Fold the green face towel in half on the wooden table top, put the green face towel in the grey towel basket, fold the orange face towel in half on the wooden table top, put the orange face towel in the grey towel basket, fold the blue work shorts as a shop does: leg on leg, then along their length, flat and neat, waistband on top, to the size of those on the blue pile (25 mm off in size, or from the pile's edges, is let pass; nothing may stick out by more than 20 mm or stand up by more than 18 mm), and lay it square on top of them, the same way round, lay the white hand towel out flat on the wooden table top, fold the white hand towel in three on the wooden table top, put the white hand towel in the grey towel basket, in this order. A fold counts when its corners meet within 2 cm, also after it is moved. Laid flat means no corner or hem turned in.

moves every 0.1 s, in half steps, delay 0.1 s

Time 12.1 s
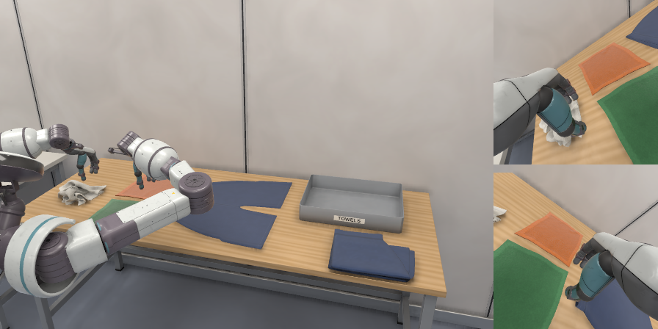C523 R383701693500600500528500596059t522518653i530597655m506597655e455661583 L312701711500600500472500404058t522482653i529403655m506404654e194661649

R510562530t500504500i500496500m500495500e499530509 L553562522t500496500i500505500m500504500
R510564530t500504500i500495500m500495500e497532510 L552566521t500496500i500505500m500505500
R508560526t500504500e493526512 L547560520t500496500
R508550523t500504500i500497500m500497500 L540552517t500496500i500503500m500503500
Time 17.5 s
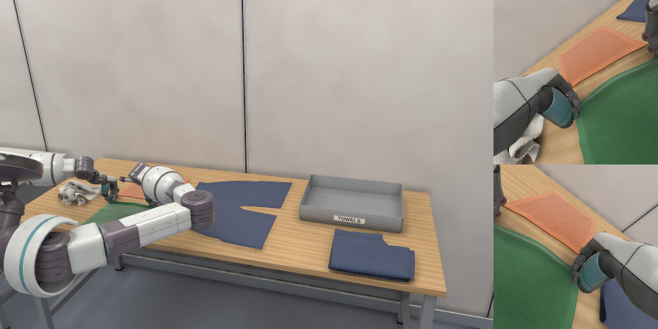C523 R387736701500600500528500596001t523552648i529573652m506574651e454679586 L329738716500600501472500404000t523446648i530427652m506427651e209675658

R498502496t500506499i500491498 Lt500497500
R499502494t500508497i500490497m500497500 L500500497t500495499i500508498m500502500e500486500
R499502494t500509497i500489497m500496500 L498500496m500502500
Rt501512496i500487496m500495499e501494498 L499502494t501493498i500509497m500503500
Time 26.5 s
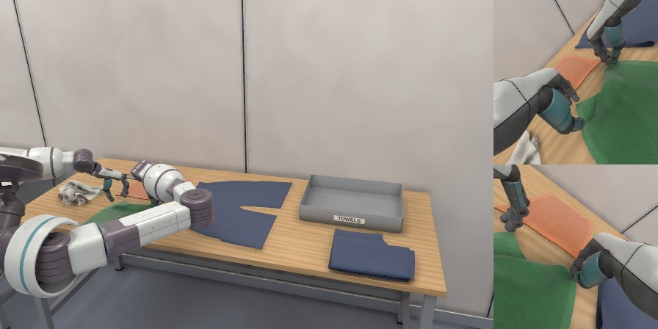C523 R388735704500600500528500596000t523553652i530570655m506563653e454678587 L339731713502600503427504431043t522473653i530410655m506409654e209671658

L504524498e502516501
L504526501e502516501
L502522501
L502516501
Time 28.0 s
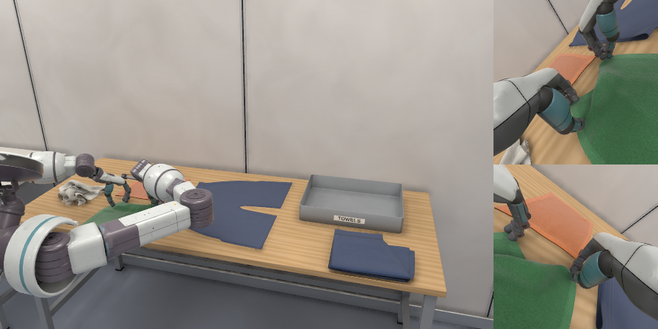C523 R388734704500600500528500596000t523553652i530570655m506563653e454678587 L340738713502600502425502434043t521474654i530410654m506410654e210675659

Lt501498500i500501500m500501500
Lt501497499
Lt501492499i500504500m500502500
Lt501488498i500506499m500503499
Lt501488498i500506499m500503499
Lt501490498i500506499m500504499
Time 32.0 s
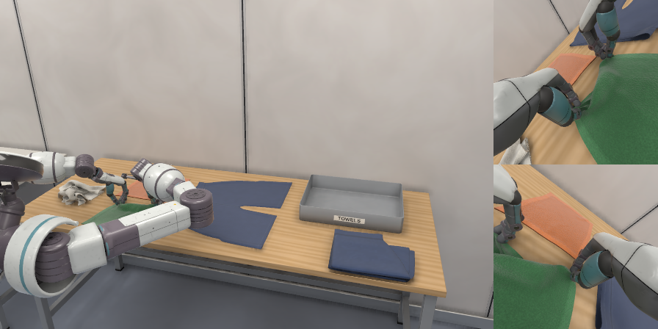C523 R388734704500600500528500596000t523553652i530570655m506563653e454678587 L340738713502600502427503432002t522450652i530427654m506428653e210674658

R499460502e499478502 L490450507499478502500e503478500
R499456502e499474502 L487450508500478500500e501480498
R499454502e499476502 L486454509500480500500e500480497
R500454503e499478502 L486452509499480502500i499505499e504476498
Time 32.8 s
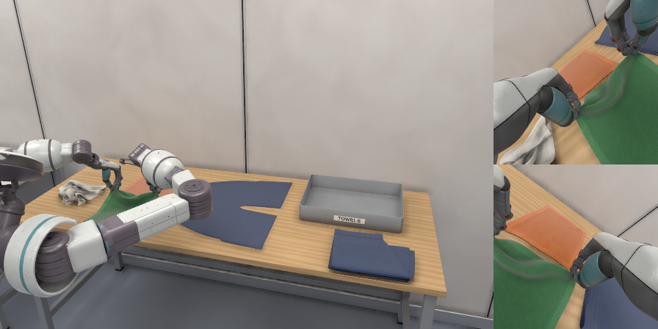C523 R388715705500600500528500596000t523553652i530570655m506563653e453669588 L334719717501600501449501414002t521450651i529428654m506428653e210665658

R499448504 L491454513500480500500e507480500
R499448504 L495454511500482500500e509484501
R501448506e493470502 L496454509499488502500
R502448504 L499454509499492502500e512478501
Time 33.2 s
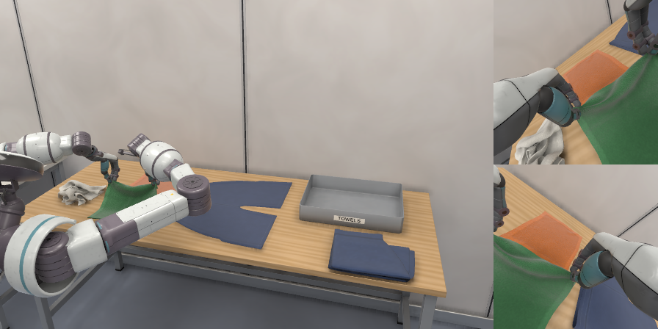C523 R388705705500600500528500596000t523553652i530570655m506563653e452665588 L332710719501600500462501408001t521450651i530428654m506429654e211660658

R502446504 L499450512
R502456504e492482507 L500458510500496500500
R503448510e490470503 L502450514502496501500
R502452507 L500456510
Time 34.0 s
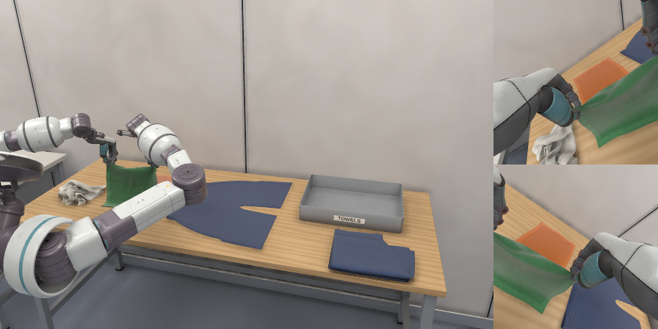C523 R389684707500600500528500596000t523553652i530570655m506563653e448655590 L332690723500600500468500405001t521450651i530428653m506429654e216652658

R502452507 L502450511
R502456504 L504460508500498500500
R500466507 L503466510
R501476508 L503476510500498500500
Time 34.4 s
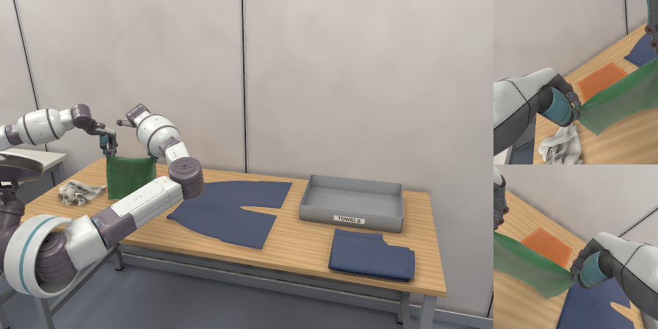C523 R390674709500600500528500596000t523553652i530570655m506563653e446650592 L333680726500600500470500404001t521450651i530429653m506429654e219647657

R502486504 L501486506
hold
L500498500
hold
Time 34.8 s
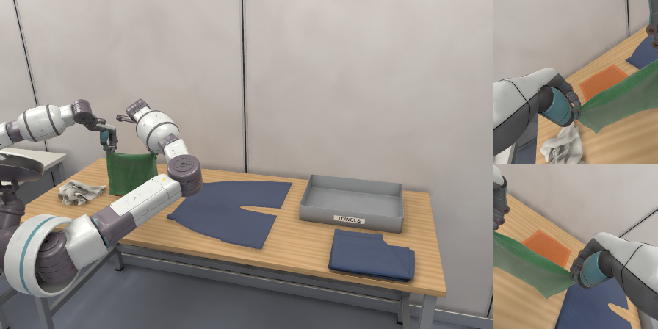C523 R390670710500600500528500596000t523553652i530570655m506563653e445649592 L333677727500600500471500404001t521450651i530429653m506429654e220645657

hold
hold
hold
hold
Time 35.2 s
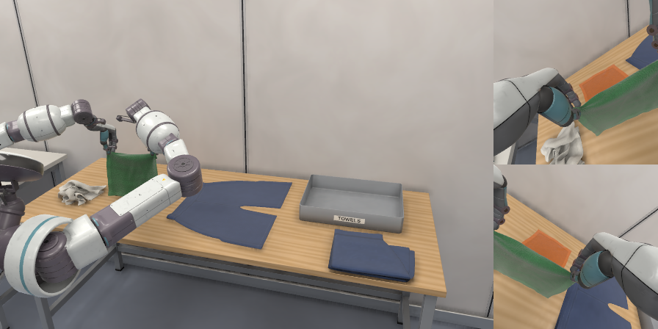C523 R390670710500600500528500596000t523553652i530570655m506563653e445649592 L333677727500600500471500404001t521450651i530429653m506429654e220645657

hold
hold
hold
hold
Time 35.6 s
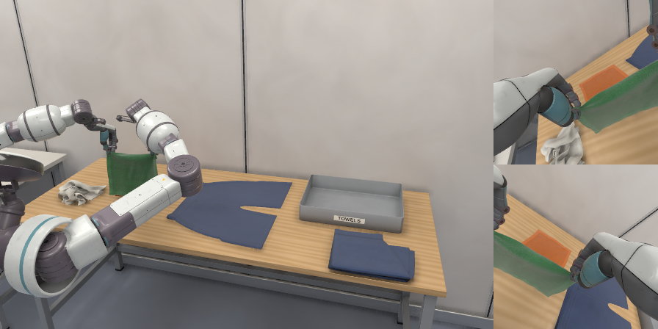C523 R390670710500600500528500596000t523553652i530570655m506563653e445649592 L333677727500600500471500404001t521450651i530429653m506429654e220645657

hold
hold
hold
hold
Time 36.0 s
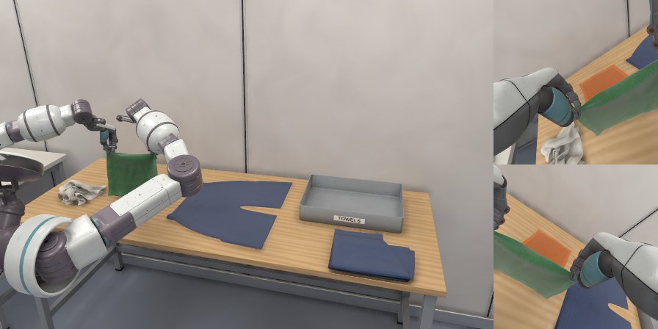C523 R390670710500600500528500596000t523553652i530570655m506563653e445649592 L333677727500600500471500404001t521450651i530429653m506429654e220645657

hold
hold
hold
hold
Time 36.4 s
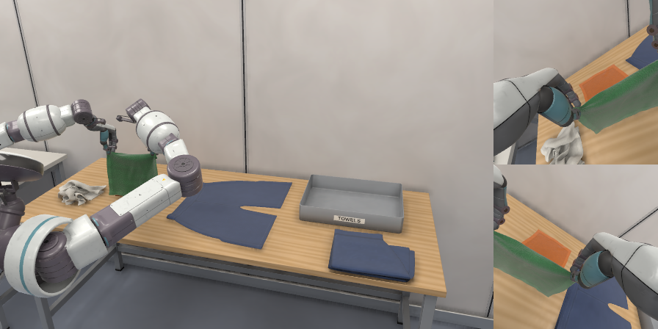C523 R390670710500600500528500596000t523553652i530570655m506563653e445649592 L333677727500600500471500404001t521450651i530429653m506429654e220645657

hold
hold
hold
hold
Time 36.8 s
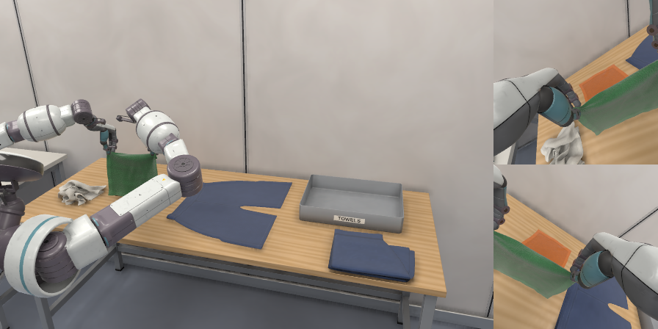C523 R390670710500600500528500596000t523553652i530570655m506563653e445649592 L333677727500600500471500404001t521450651i530429653m506429654e220645657

hold
hold
hold
hold
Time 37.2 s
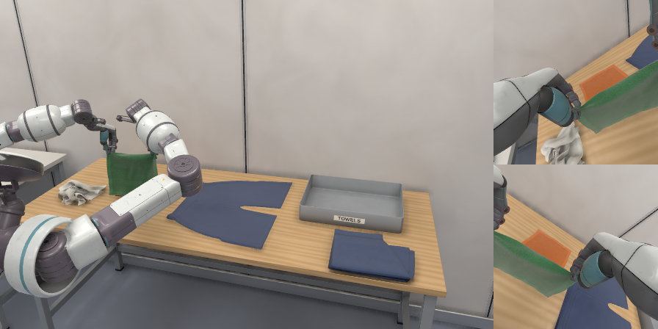C523 R390670710500600500528500596000t523553652i530570655m506563653e445649592 L333677727500600500471500404001t521450651i530429653m506429654e220645657

hold
hold
hold
hold
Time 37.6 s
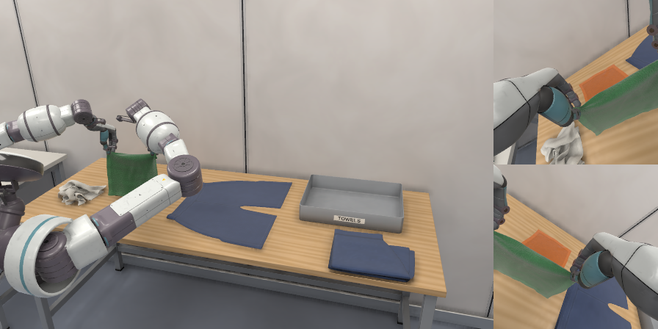C523 R390670710500600500528500596000t523553652i530570655m506563653e445649592 L333677727500600500471500404001t521450651i530429653m506429654e220645657

hold
hold
hold
hold
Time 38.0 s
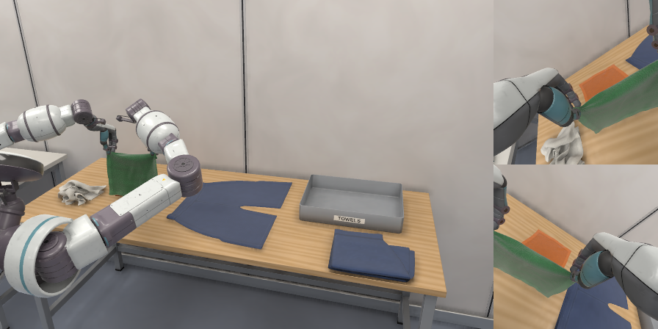C523 R390670710500600500528500596000t523553652i530570655m506563653e445649592 L333677727500600500471500404001t521450651i530429653m506429654e220645657

R500506497 L500500497
R498516493 L498500493
R498524486 L495502486
R497526480 L494506481
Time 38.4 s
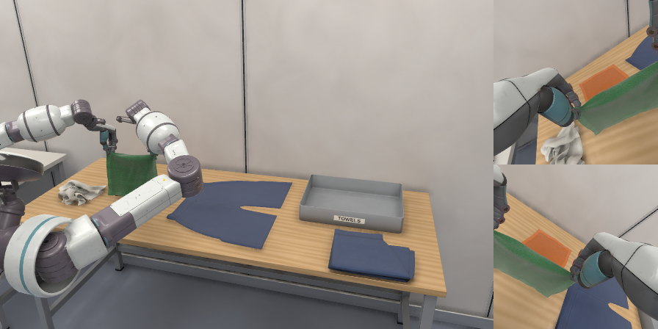C523 R390672710500600500528500596000t523553652i530570655m506563653e445650592 L333677727500600500471500404001t521450651i530429653m506429654e220645657

R493526475 L493512475e484512498
R490524470 L492516470
R491520469 L490522470
R491520469e514500481 L490524470
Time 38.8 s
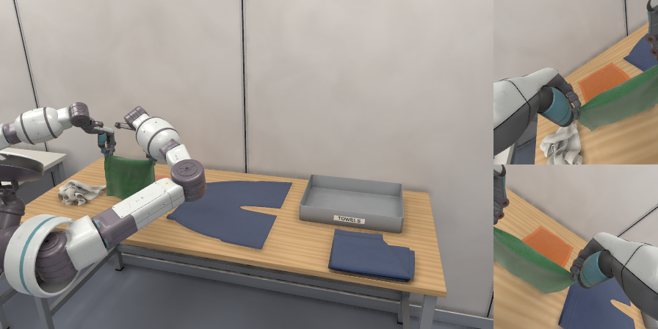C523 R388677705500600501528499596000t523553652i530570655m506563653e449652589 L331679722500600500471500404001t521450651i530429653m506429654e217646657

R490522470e515502483 L492524470
R491524471 L491526471
R492520474 L492518474
R492530470 L491534471
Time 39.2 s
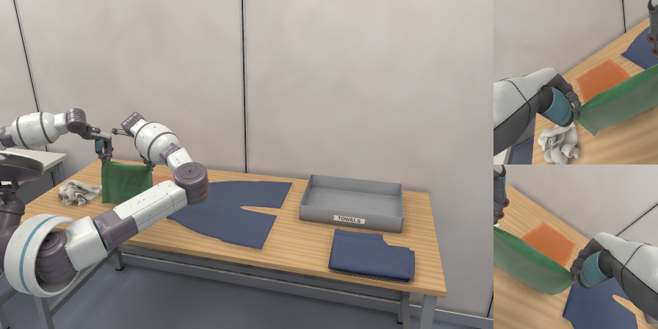C523 R386681699500600501528499596000t523553652i530570655m506563653e452653586 L330683716500600501471501404001t521450651i530428653m506429654e212647655

R493526475 L492526474e487516498
R493526475e512510487 L492526474
R492526474e513506485 L492526474
R491520471e512500484 L493522472
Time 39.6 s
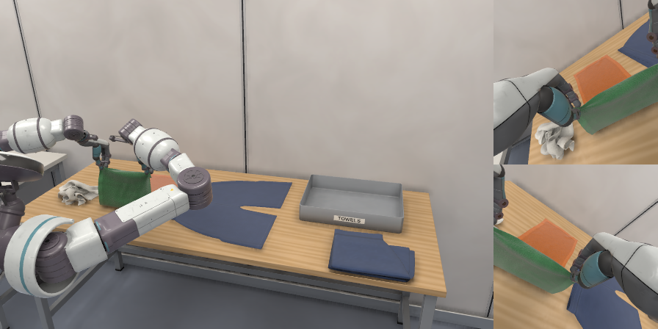C523 R385687693500600500528500596000t523553652i530570655m506563653e454657583 L328690710500600500471500404001t521450651i530429653m506429654e208650654

R492526470e509510487 L491526471
R493526472 L492526474
R492528474 L492526474
R492526474 L492526474
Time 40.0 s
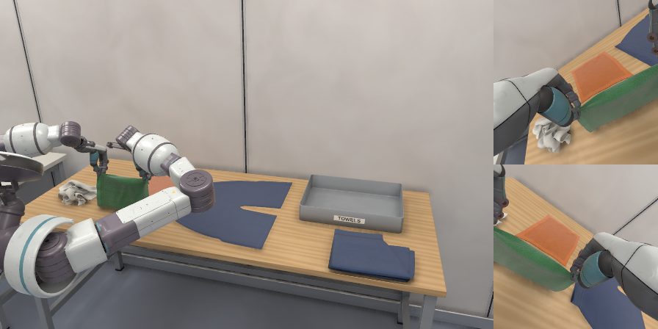C523 R383692687500600501528499596000t523553652i530570655m506563653e457658580 L326695704500600500471500404001t521450651i530429653m506429654e205652653

R492526474 L492526474
R492526474 L492526474
R492528474 L492526474
R493526472 L493526472e491516499
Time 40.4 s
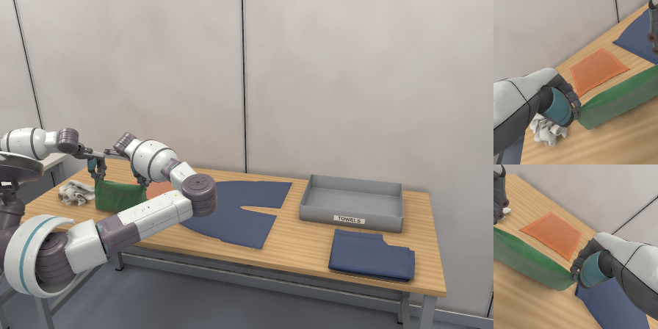C523 R381698682500600501528500596000t523553652i530570655m506563653e459661577 L324700699500600500471500404001t521450651i530429653m506429654e202654652

R493526472 L492528474
R492526474 L492528474
R492528474 L492526474
R492526474e505502489 L493526475
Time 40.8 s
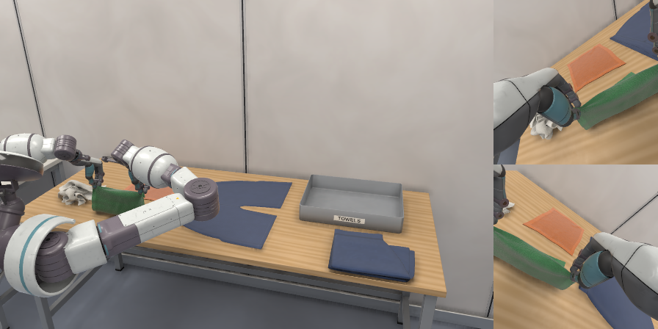C523 R380703676500600500528500596000t523553652i530570655m506563653e460663575 L323706693500600500471500404001t521450651i530429653m506429654e200656651

R494524478e504500491 L495524476
R494520481e506508492 L494520481
R496518485e504508495 L493518485
R497510490e504502495 L497512490
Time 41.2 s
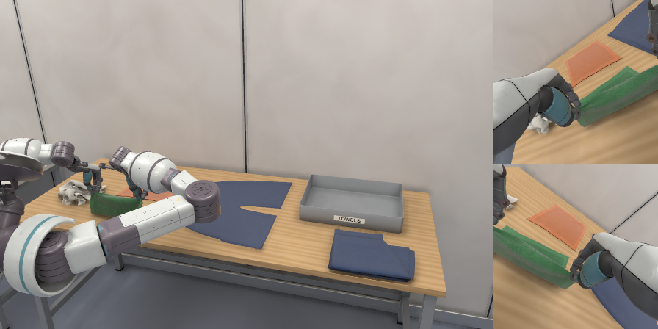C523 R378708671500600500528500596000t523553652i530570655m506563653e462665573 L322711688500600500471500404001t521450651i530429653m506429654e198658651

R499504494e502502497
hold
hold
hold
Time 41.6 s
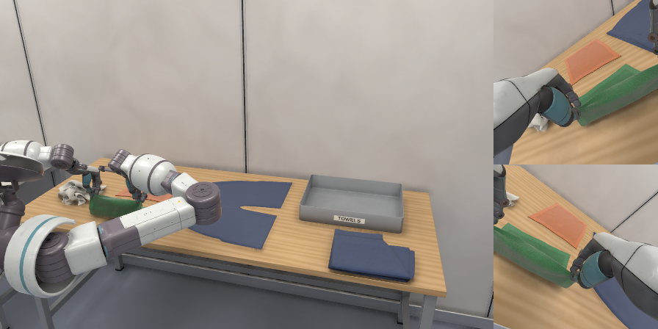C523 R378710670500600500528500596000t523553652i530570655m506563653e462665572 L321713687500600500471500404001t521450651i530429653m506429654e197659651

hold
hold
L498500499
hold
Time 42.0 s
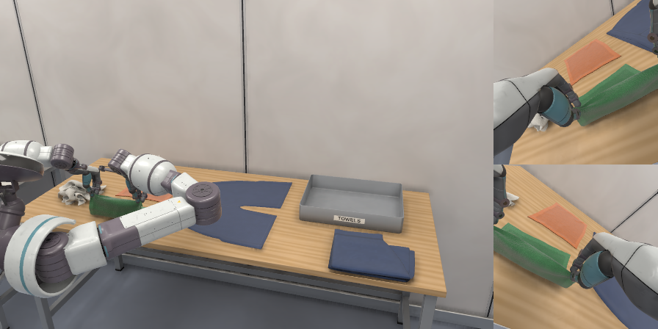C523 R378710670500600500528500596000t523553652i530570655m506563653e462665572 L321713687500600500471500404001t521450651i530429653m506429654e197659651

hold
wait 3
R500500507 L498500506500498500500
R499502514500498500500 L499502512502496501500
R500504524500496500500 L497506518502494501500
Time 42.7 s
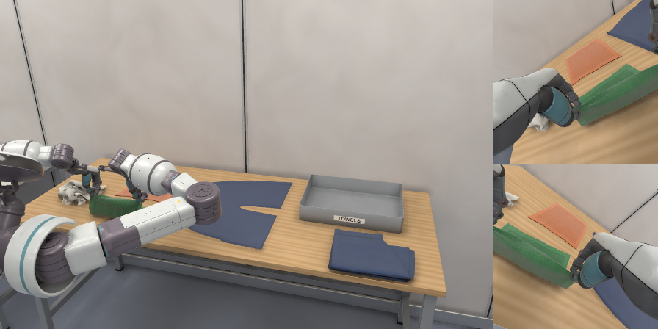C523 R378710671500600500528500596000t523553652i530570655m506563653e462665573 L321713688500600500472500404001t521450651i530429653m506429654e197659651

R500508530501494498500 L496510522501494498500
R501510533503492500500 L496512526501494498500
R501510533502494501500 L497514525501494498500
R500510530502494501500 L499514522502494501500
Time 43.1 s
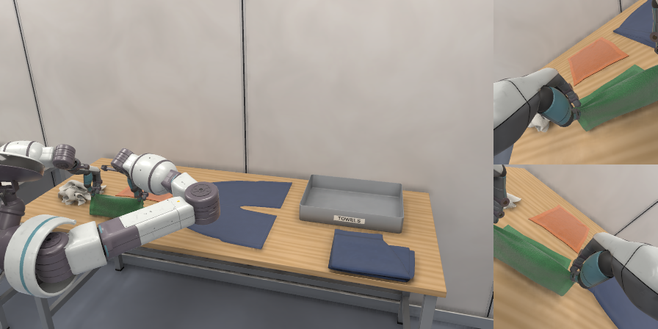C523 R378712677500600501524499597000t523553652i530570655m506563653e461667575 L320715692501600501476501403001t520450651i530429653m506429654e198660651

R502512528501494498500 L497514520502494501500
R503514527501494498500e497504508 L499514522503494500500
R503516527502496501500e493500510 L499516522501494498500
R504516525502498501500e497508508 L500518520e505514504
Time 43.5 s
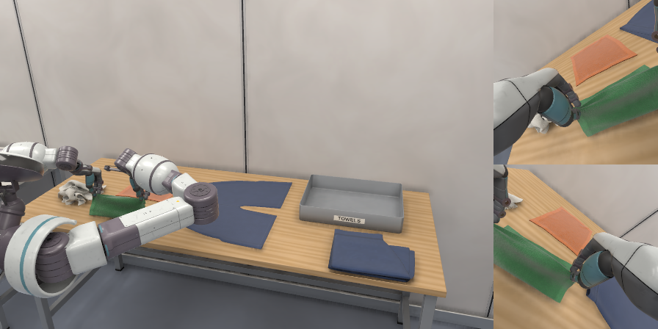C523 R378714683501600501520499598000t523553652i530570655m506563653e459668578 L320718697500600502480502402001t520450651i530429653m506429654e199660652

R504520525e495510511 L501518518e506516505
R503524522 L501520518
R502522524 L501518518
R505526521 L501522516
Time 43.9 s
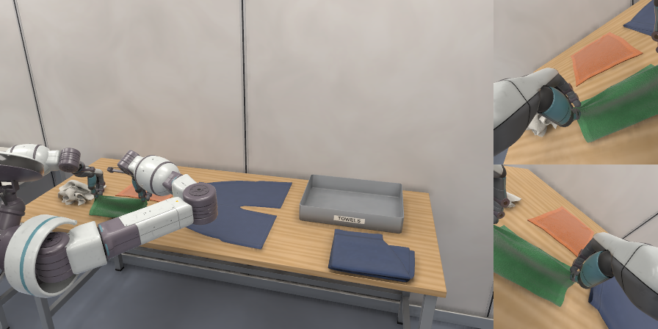C523 R379718688500600501519499598000t523553652i530570655m506563653e458670580 L320721701501600502481502402001t520450651i530429653m506429654e200663653

R505526521 L501522516
R506526519 L501522516
R503526520 L501522516
R501528518 L502524514
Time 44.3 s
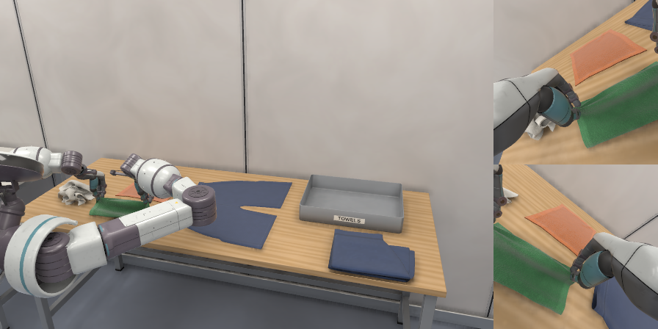C523 R380724692500600501519499598000t523553652i530570655m506563653e457673582 L320726704501600502481502402001t520450651i530429653m506429654e201665653

R501528518 L501524513
R502530514e495508506 L500526510e502518504
R503530510 L500526507
R502526504 L499524504
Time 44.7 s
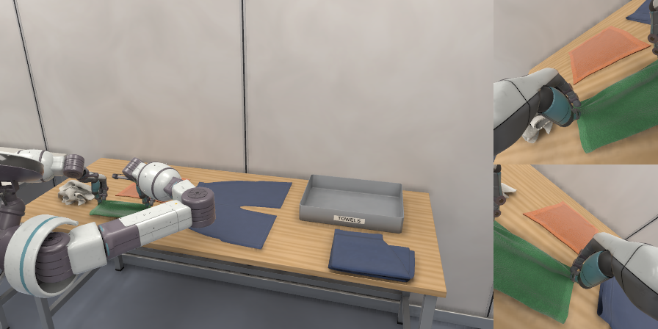C523 R380730696500600502519498598000t523553652i530570655m506563653e456676584 L321731706501600502481502402001t520450651i530429653m506429654e202667654

R500524500 L500520500
R500518497 L500516497
R498516496t500510496 L500514497
R500512497i500488496
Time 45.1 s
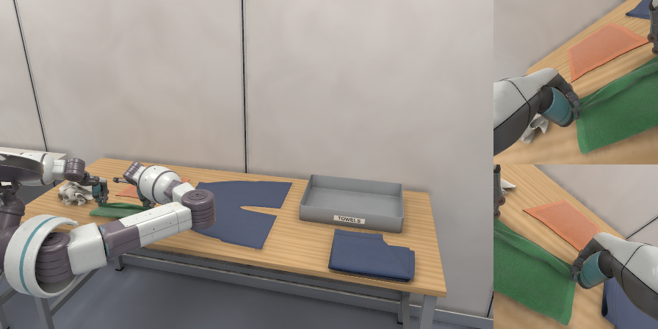C523 R380733696500600502519498598000t523552652i529569655m506563653e456678584 L321735706501600502481502402001t520450651i530429653m506429654e202669654

hold
hold
hold
R502504501m500499499 L500500503
R502504504t499507498i499492497m500501500 L501500506
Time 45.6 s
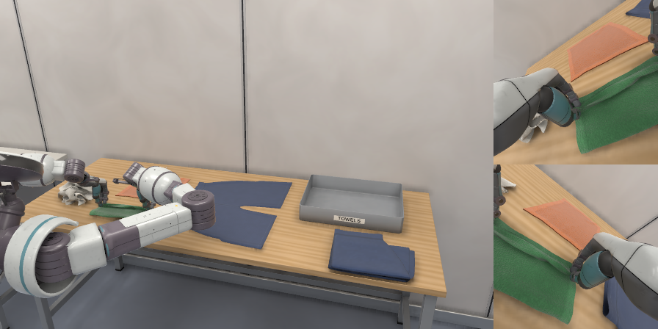C523 R380734696500600502519498598000t524552652i530569655m506563653e456678584 L321736706501600502481502402001t520450651i530429653m506429654e202669654

R501504506t498498500i500499499m499506501 L500502507t502497500i500503500
R501504506t498496501i500500499 L500502507t501504501i500499500m500498500
R502504507t498491501i500504499m500508501 L500502507t501509502i500497501m500496501
R502504507t498494501i500502500m500503501 L501500508t500507502i500498501m500497501
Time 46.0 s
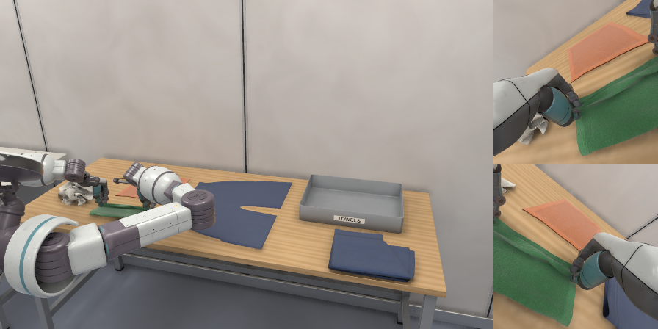C523 R380734697500600502519498598000t523550653i530569654m506569654e455678585 L321736707501600502481502402004t521452652i530428654m506428653e202669655

R502504507t498491500i500506500m500504500 L502500507t500510501i500495501m500495501
R501504506t498493500i500503500 L502500507t500506500i500498500m500498500
R501504506t498489500i500505500m500505500 L502502507t500508500i500496500m500496500
R501504506t498492501i500502500m500503500 L502502507t500502500i500499500m500499500
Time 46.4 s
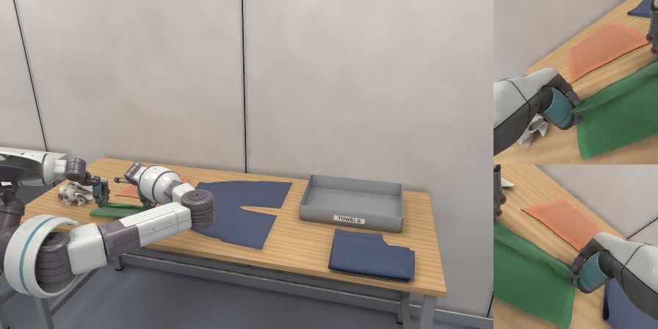C523 R381734698500600502519498598011t522542652i530574654m506573654e455678585 L321736709501600502481502402017t521462653i530424655m506424654e203669655

R501502506t499490501i500504500m500505500 L501502506t500502500i500496500m500496500
R501502506t500492501 L501500506i500498500m500498500
R501502506t500490500i500506500m500506500 L501500506t500504500i500495500m500495500
R501502506t500489500i500508500m500507500 L502500507t500507500i500494500m500494500
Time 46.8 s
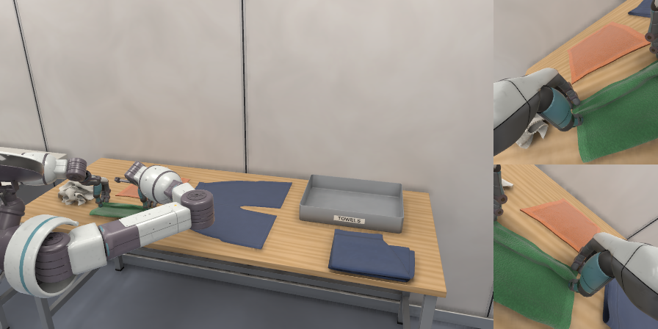C523 R381735699500600502519498598025t521533653i530578654m506578654e455679586 L321736710501600502481502402023t521464653i530421655m506421654e203669655

hold
Lt501505500
Lt501503500
Rt501500500
